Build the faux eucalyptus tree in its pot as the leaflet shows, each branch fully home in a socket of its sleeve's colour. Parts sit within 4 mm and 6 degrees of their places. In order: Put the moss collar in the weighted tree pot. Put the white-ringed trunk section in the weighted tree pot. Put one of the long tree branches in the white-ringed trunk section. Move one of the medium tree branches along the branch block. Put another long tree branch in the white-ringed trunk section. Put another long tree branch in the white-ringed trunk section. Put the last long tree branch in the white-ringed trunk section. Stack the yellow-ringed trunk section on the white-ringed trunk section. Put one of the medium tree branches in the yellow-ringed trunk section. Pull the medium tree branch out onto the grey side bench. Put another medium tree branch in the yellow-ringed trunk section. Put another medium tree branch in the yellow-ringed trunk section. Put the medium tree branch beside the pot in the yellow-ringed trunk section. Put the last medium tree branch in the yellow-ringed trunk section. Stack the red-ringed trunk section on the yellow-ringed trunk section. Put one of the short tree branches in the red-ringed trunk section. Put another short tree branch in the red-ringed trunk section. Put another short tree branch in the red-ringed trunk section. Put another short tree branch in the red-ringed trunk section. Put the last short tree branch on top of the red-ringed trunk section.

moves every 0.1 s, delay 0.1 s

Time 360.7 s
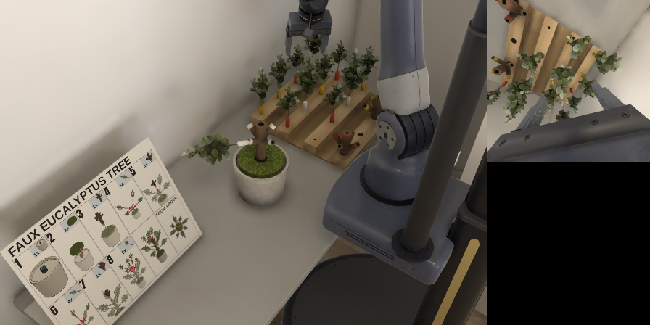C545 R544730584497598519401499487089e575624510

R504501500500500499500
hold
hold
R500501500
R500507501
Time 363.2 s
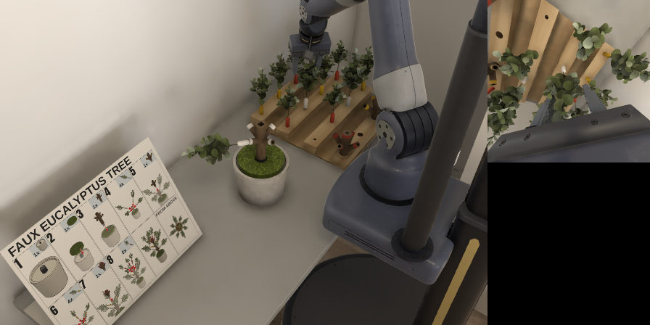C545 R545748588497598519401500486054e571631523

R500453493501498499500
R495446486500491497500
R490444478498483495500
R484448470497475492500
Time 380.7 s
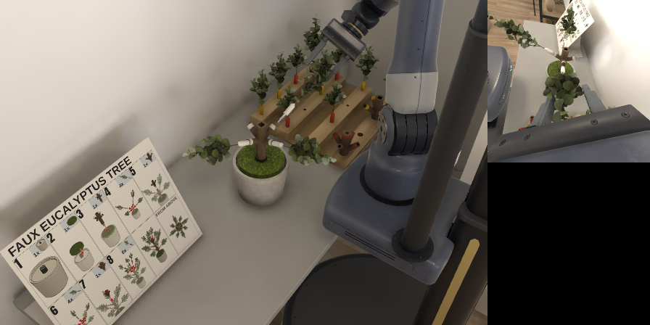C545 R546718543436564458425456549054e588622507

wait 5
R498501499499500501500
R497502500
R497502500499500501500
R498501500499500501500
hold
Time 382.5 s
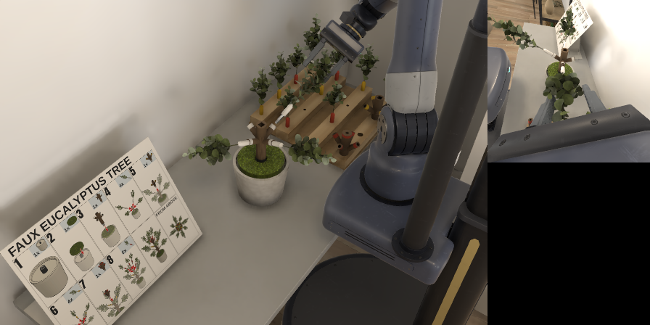C545 R545719543435562457425456550054e588622509

R498503498
R498503498
R498502498
R498501497
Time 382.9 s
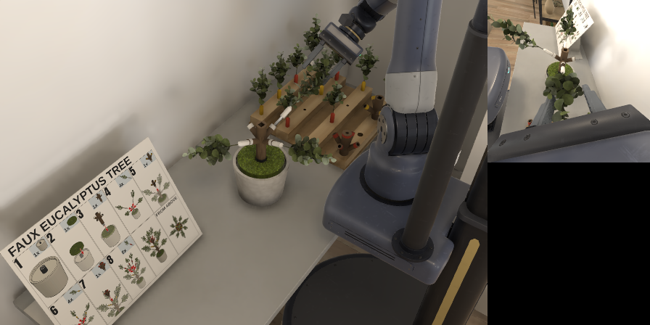C545 R544720542435562457425456550054e588622510

R498502497
R497502497
R496503497
R496503497
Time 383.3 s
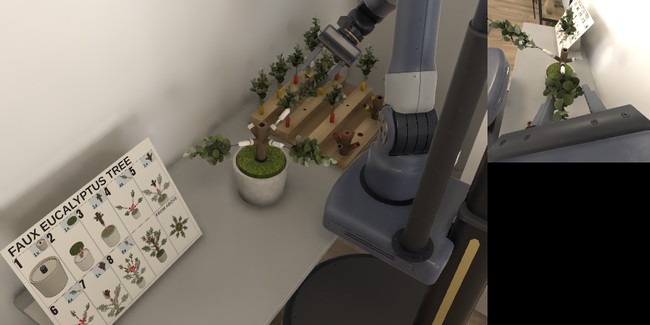C545 R543721541434562457425456550054e587622510

R497502496
R497502496
R496502496
R496503497
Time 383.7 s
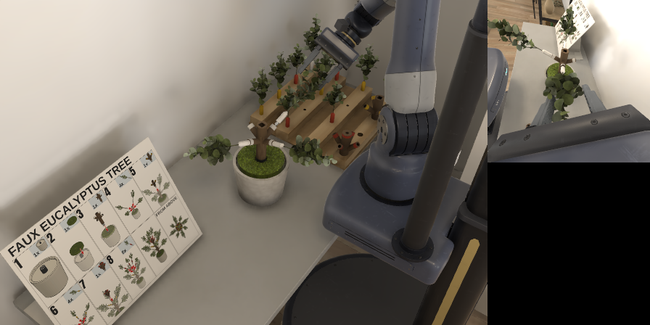C545 R541722539434562457425456550054e587622509

R497503497
R498502497
R498501498
R498501498
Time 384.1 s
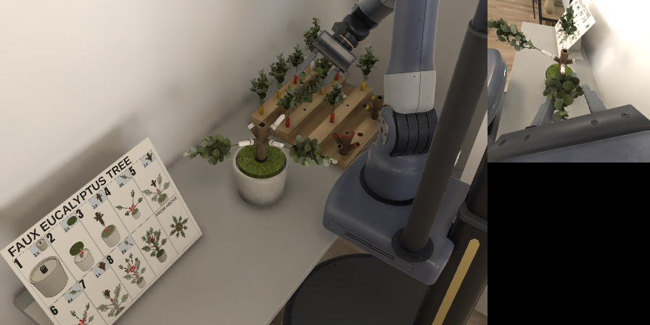C545 R540723538434562457425456550054e586623510

R498502498
R500500500
hold
hold
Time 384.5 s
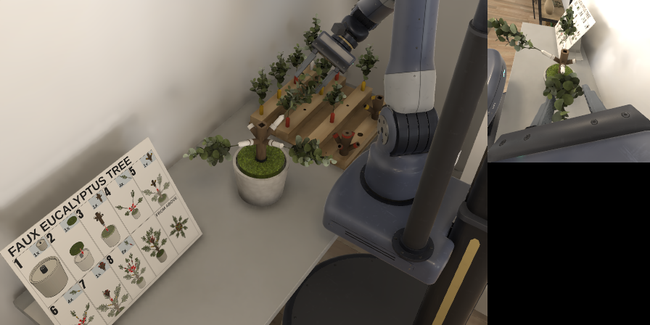C545 R539723538434562457425456550054e586623510

hold
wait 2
R500500500500500500538
hold
hold
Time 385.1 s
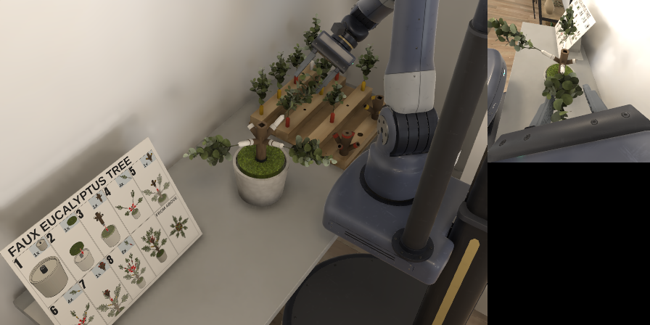C545 R539723538434562457425456550061e586623510

hold
hold
hold
R501499500
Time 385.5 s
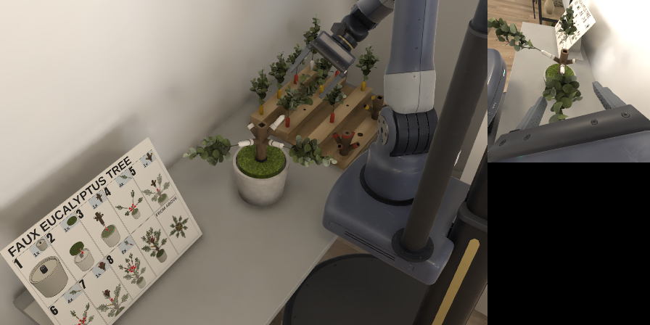C545 R539723538434562457425456550092e586623510

R504496502
R509492505
R517484511
R525477516
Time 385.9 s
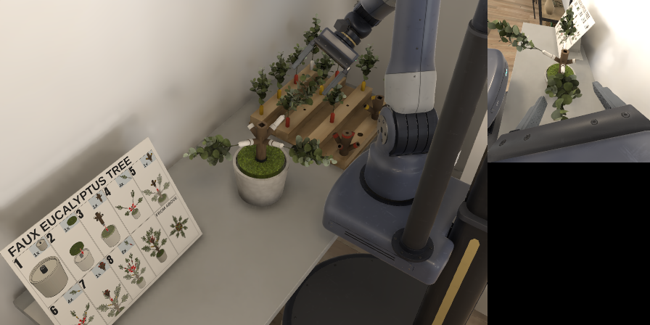C545 R543720540434562457425456550092e588622508

R522477513498500495500
R512481504496500488500
R494491488496501476500
R478501473497504464500
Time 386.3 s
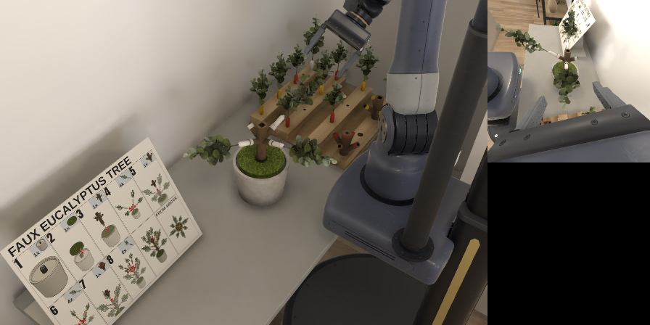C545 R549712543443568455421468552092e589621505

R470503467503509461500
R468501468510513462460
R467504470518516470460
R465510472524517480460
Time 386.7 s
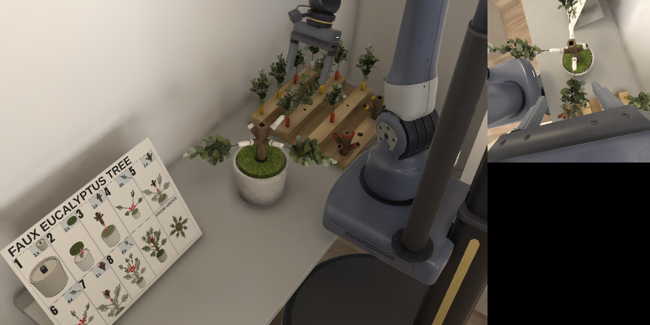C545 R534714528487595472426509566080e586617485

R471521478520513491460
R480533486512507498460
R491535493505503500500
R498528497
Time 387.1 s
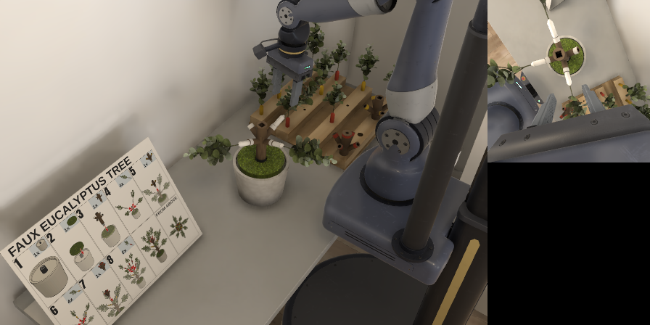C545 R525724522493600494435500576048e585617483

R500518499
R500508500
R501503499
hold
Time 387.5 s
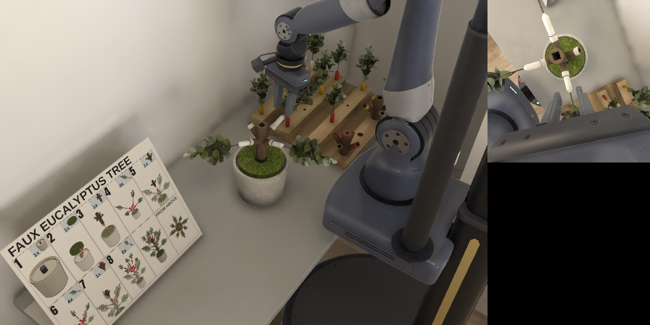C545 R524731521493600494435500576031e580618486

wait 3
R501499501
hold
hold
R500503500501500499500
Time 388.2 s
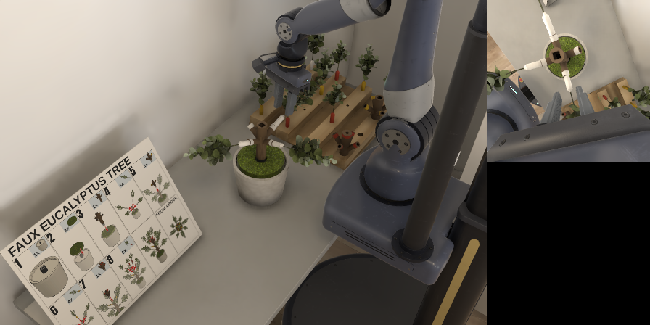C545 R525731521493600494435500576031e581618486

R499507500502500499500
R498513499502500498500
R497517499502501498500
R498517499502500499500
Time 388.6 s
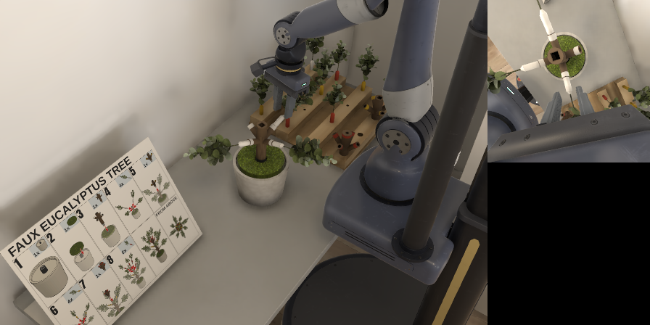C545 R524735521495600496435500576031e576619488

R500514500
R501508500
R500504500500500500469
hold
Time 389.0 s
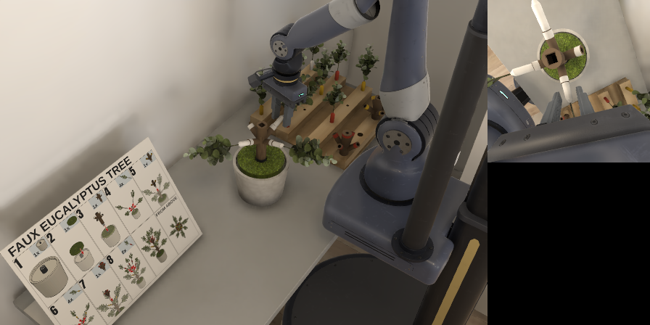C545 R523740521495600498435499576031e573619490

hold
hold
hold
hold
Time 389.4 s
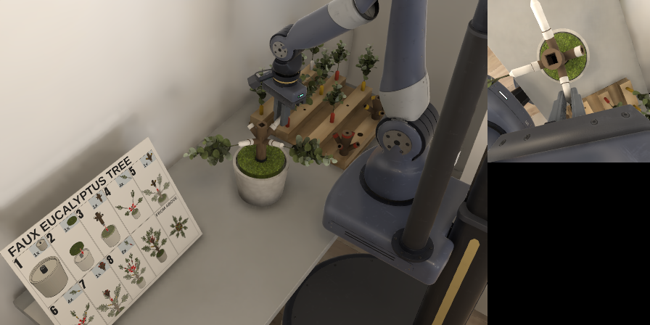C545 R523740521496600498435499576012e573619490

R501499501
R503498502
R506496505
R511493509
R514489512500499500500
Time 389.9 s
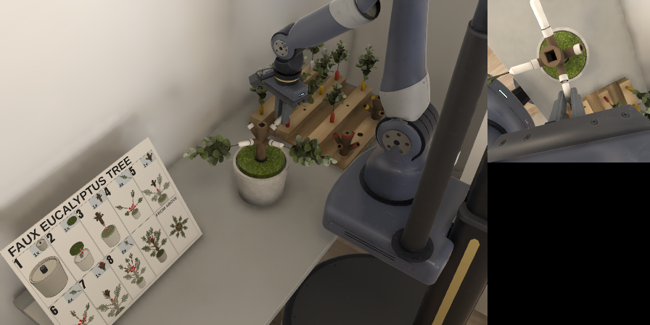C545 R525739522495600498435499576012e575619490

R506481512500491497500
R495474511501482494500
R482470508501472491500
R474472506502465488500
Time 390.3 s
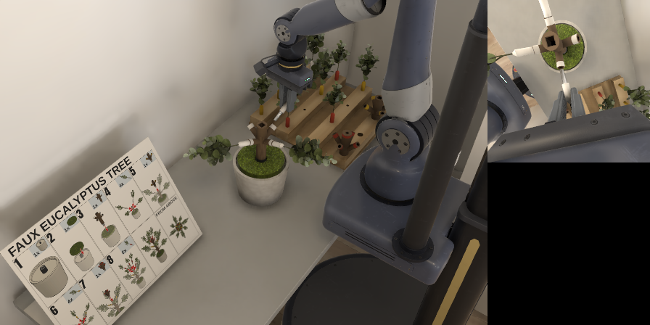C545 R526730527501600498422502563012e576619489

R469485505502462486500
R467499505502461485500
R466511504501462485500
R467517502501465486500
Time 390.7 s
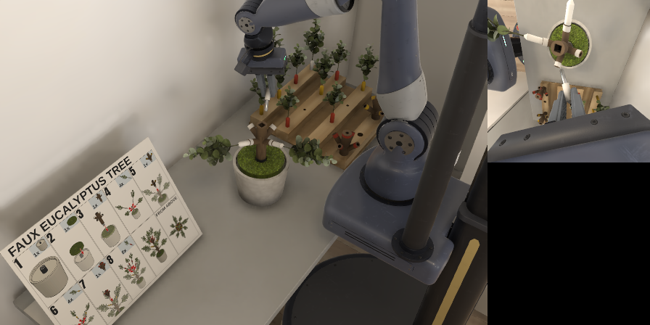C545 R512725529522597507403521511012e560624494

R470519500501469487500
R473517499501473488500
R480513499501480491500
R488509499501487495500
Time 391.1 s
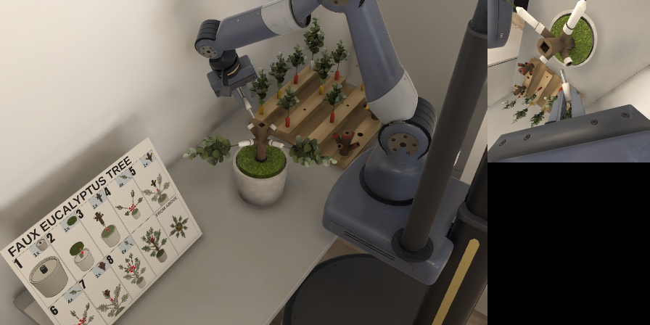C545 R500732529534592520412538473012e546630495

R494504499500493498500
R498501499500497499500
hold
R501500500
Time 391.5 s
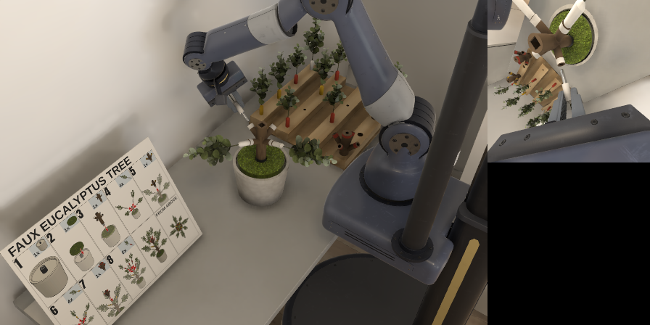C545 R496735529536590525418543461012e541633494

hold
hold
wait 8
R501500499500499500500
R501500497500498500500
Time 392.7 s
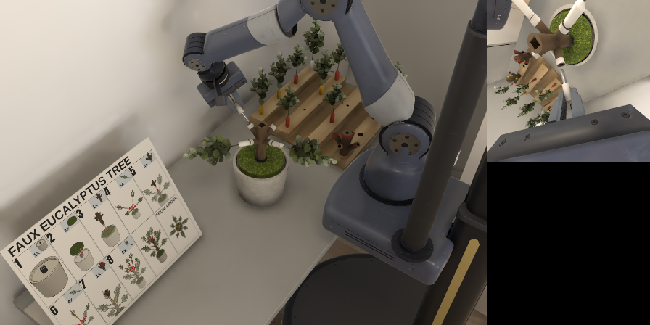C545 R496735529536590525418543462012e541633494

R502501497
R503501497
R503501498
R503501498
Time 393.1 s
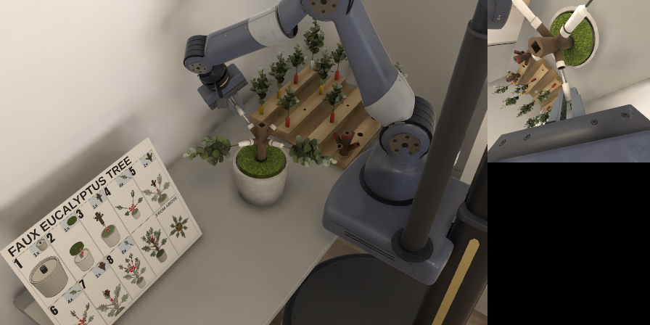C545 R497736527536590525419543460012e541633494

R503501498
R503501498
R504502497
R504503497
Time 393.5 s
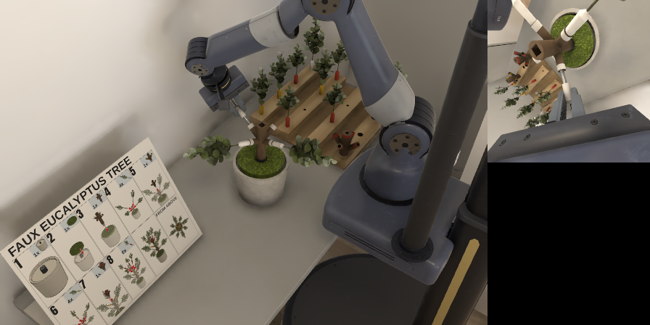C545 R497736526536590525419543460012e541633493

R504502496
R504502496
R505502496
R505502497
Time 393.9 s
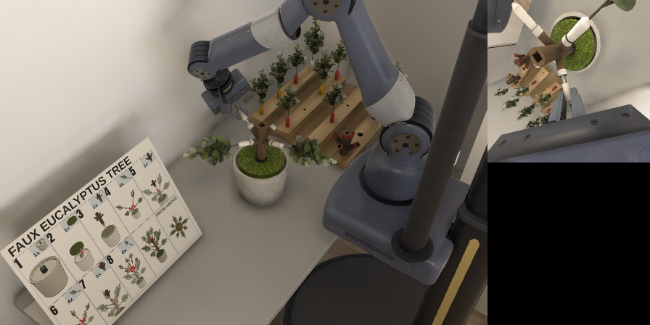C545 R499738525536590525419543460012e542632492

R504502497
R504502497
R504502497
R504501497
